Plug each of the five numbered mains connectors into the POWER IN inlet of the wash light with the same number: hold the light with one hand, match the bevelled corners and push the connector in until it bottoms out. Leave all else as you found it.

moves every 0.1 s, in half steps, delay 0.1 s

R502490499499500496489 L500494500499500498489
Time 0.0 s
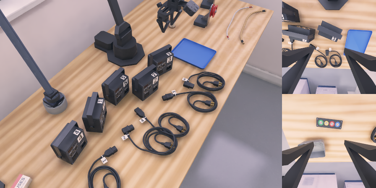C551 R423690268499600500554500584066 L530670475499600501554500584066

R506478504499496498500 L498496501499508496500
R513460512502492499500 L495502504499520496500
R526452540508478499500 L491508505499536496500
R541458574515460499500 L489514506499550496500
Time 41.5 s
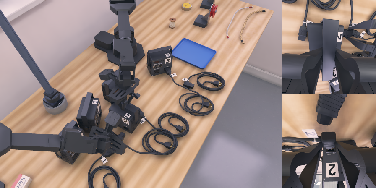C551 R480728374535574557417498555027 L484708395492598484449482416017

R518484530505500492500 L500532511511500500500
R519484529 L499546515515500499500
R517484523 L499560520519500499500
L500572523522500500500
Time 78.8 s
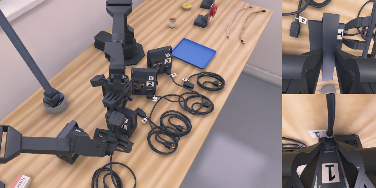C551 R482728376525572564409496541025 L480709390500598480457482412017

hold
hold
R505480496500500496500
hold
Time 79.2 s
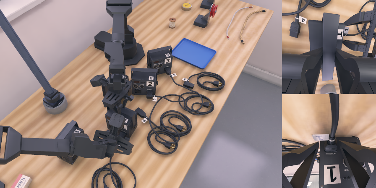C551 R482729375525573563409496541048 L480709390500598480457482412017

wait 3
R507436491503500490500 L499466492492500501500
R509396484506498487500 L498450490487500500500
R516360479514490480500 L500422487485500499500
R525338482522482473500 L500394487483498500500
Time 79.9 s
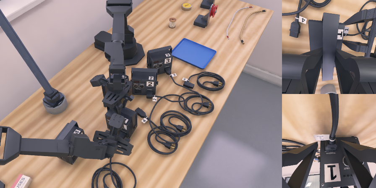C551 R482727373524573564409495541048 L480709390500598480457482412017

R540366491528474466500 L496364489481492501500
R549404499533470462500 L493356492483484500500
R549422505531468458500 L485398493487468499500
R543442505526468460500 L478452491491452499500
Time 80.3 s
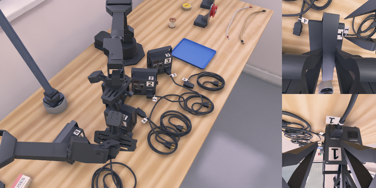C551 R486712372524560576404505527048 L480701389501598481461483409017

R536440504519472461500 L470486490491440499500
R527432505515476460500 L467498487489434500500
R523430504513478461500 L466492485489432500500
R519430506511480462500 L466472485487432500500
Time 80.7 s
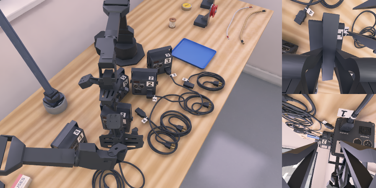C551 R491706373522548585403522513048 L475701388508598482493482402017

R517430506510480460500 L466452489487432500500
R517430504509482460500 L466438496487432500500
R515428505510482458500 L467440502489430500500
R516428503512482457500 L468450506491430499500
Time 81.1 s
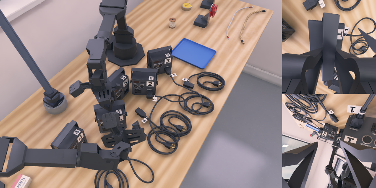C551 R493699374521541589408538505048 L471699388513598483525480405017

R516428503513482455500 L466464506492430501500
R517428500515482454500 L464476507492430501500
R517430500517484455500 L462476508490430502500
R516434498517486455500 L460470509490430502500
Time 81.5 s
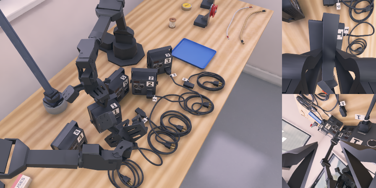C551 R495690374520531593420560498048 L465697390519598490563479425017

R516438498516488458500 L459462511492430501500
R515438499514488458500 L457460512493432503500
R512438498515490460500 L463486514496440501500
R510440498513490461500 L469516514498450501500
